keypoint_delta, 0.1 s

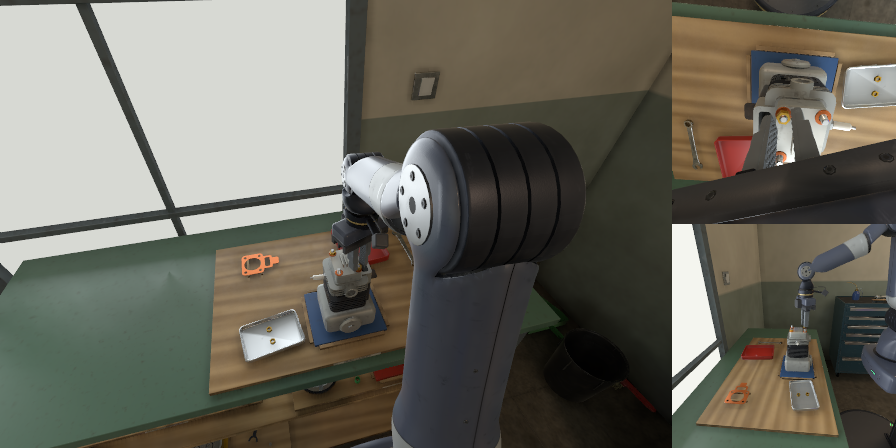R 49 517 470, 0 100 -1, -81 -1 -58, 18. Base. Camera 758, 0 65 76, 100 0 0

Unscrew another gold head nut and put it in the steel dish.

R499496500508501481494501517 B500500500
